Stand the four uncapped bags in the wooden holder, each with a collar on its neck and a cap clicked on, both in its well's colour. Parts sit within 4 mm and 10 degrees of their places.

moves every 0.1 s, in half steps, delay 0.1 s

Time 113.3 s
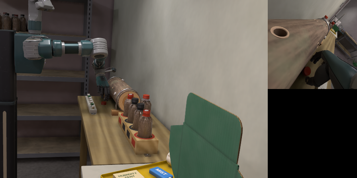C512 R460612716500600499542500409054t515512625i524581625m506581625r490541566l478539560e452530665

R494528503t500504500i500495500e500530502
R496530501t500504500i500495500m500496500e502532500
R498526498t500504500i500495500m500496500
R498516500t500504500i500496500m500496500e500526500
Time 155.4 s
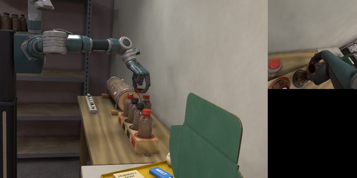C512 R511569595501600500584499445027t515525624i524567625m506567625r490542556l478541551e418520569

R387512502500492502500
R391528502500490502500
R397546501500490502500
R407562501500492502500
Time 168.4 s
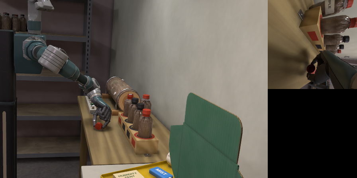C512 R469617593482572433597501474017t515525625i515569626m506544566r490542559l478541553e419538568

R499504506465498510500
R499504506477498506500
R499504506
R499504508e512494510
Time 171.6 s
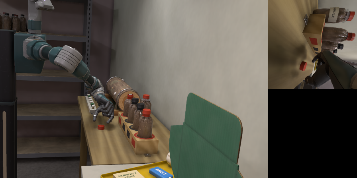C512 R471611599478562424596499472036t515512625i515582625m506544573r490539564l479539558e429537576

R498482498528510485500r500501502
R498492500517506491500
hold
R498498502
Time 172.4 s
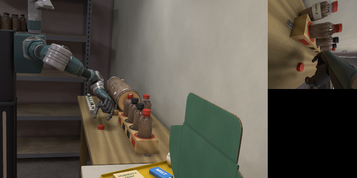C512 R471608599480577440593497464036t515511625i515582625m506544574r490540566l478539560e421536569

Rt500482500i505515501m499522542
Rt500480498i506519498m500555544
Rt500486498i506513498m501553528
Rt500493498m501536509
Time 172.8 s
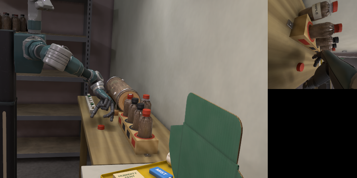C512 R471608599480577440593497464083t515493624i521602625m505579624r490540566l478539560e421536569

Rm501517499
Rm500509499
R496498501502500498500t500504501i500498501m500499499
R496492499511504494500t500509501i500492501m500490500
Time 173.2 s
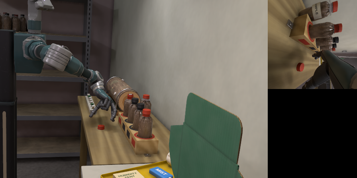C512 R471608599480577440593496464096t515489623i524606624m506605625r490540566l478539560e421536569

R498486498522508488500t500514501i500489501m500488500
R497488496530512485500t500514500i500488500m500488500
R495494495532512485500t500512500i500489500m500488500
R497500494532512485500t500506500i500489500m500488500
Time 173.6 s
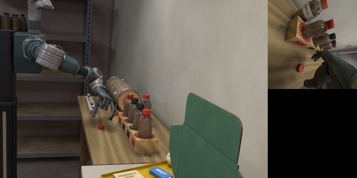C512 R470607598483588455591495458072t515504624i524592625m506591625r490540566l478539560e415536565

R497506494532512485500t500507500i500495500m500495500
R497508494534512484500i500496500m500496500
R495508497532512485500t500502500i500499500m500499500
R495506497526510486500t500505500i500497500m500496500r500500498l501500498
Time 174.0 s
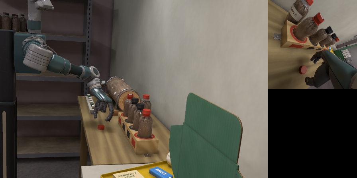C512 R471608598491597478586497449056t515512624i524584626m506582625r490540566l478539560e403536559

R496506499520508489500t500499500i500500499m501500500r500499500l501500500
R496506501519506491500t500504500i500498500m500498500r500500499l500500499
R496506501519506491500t500499500m500501500r500500501l500500501
R496510499513504494500
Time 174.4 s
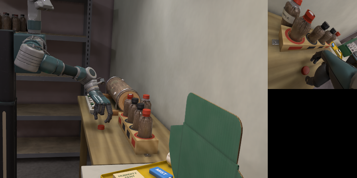C512 R471610598497600494583499444052t515514624i524582625m506580625r490540565l479539559e396537557

R496512499508504497500i500499500
R498508500504502497500
hold
hold
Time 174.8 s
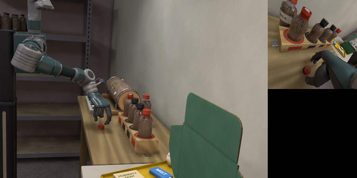C512 R470612598500600499582500442053t515513624i524581625m506581625r490540566l479539560e393537556

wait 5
R498508500t500505500i500495500m500495500
R498520500
R498526500t500505500i500495500m500495500
R498526500t500504500i500495500m500495500
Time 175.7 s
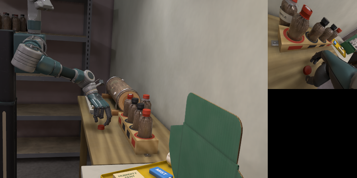C512 R470614598500600499582499442046t515516624i524577625m506577625r490540566l479539560e393537556

R498522500t500504500i500495500m500495500
R496516503t500504500i500495500m500495500
Rt500504500i500495500m500495500
Rt500504500i500495500m500495500
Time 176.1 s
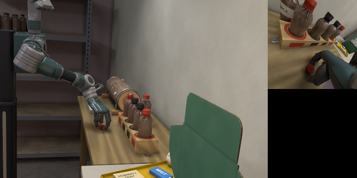C512 R470619597500600499582499442035t515521624i524571625m506571625r490540566l479539560e395538557

Rt500504500i500495500m500495500
Rt500499500i500499500m500495500
Rt500506499i500497499m500498499r500500499
Rt501514497i499495498m500496498r500500497l500500497
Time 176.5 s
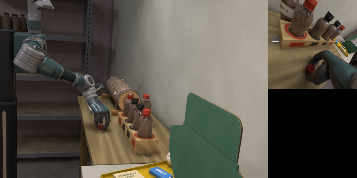C512 R470619597500600499582499442030t515521625i524567626m506566626r490540566l479539560e395538557

Rt501520495i499492498m500494497l501500497
Rt501518496r500500497
Ri499491498m500491497r500500497l501501498
R498488500l501500498
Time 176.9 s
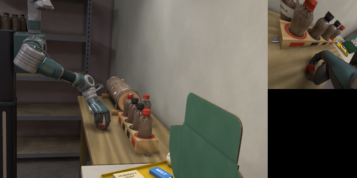C512 R470619597500600499582499442027t515525624i524567625m506567625r490540563l479539557e395538557

R498474502r500500497l500500498
R501454504498500498500r500500497l500500498
R503436506497502496500
R512420510495504495500r500501497l500501498
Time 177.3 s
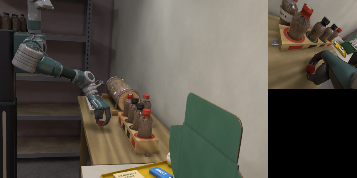C512 R471613598501600498582498442027t515524624i524567625m507567625r490540559l479540554e394537556

R521406517493506493500
R534404523491506491500
R543406527490506489500t502517496r500501499l500501499
R554412532492506489500
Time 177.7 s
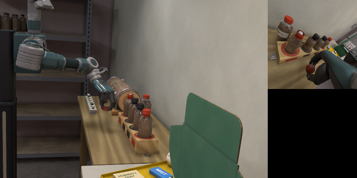C512 R477594601506600493579491439027t515524624i524567625m507567625r490541557l478541552e396536557

R559418537492506491500
R563422538491508491500m499492497r499501499e575468536
R565428538490508489500e573462541
R561438537492506489500
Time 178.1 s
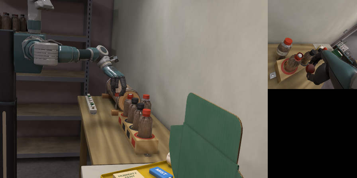C512 R490576608513598487575482436027t515524624i524567625m506567625r490542556l478542551e411532563

R550456532495504493500
R540474524
R530492520497502496500
R516506512
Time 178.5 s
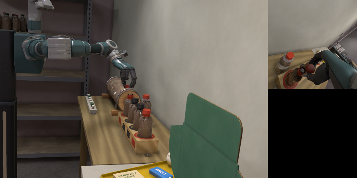C512 R501569614516597483572477435027t515524624i524567625m506567625r490542556l478542551e422527571

R503510506
R498508502
hold
hold
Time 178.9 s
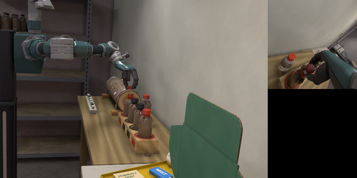C512 R502570615517597483572476435027t515524624i524567625m506567625r490542556l478542551e425527572

hold
R493512507
R492526511
R493530509
R497524505
